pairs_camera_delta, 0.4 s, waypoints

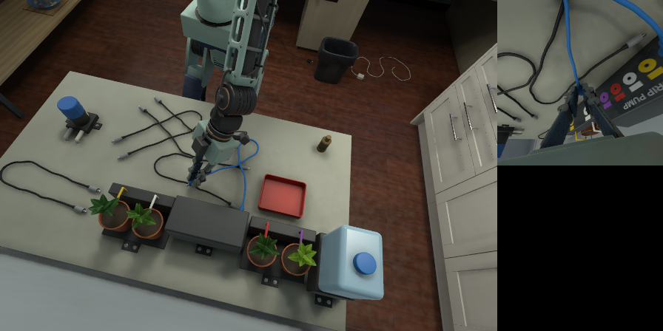R -151 36 700, -44 62 64, 58 75 -32, 12. Base. Camera 703, 8 -45 -89

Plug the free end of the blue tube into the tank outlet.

position x=+123 y=-25 z=-86 rotation rx=+0.6 ry=-5.6 rz=-10.5 grip=-12 | base forward=+0 left=+0 turn_left=+0.0
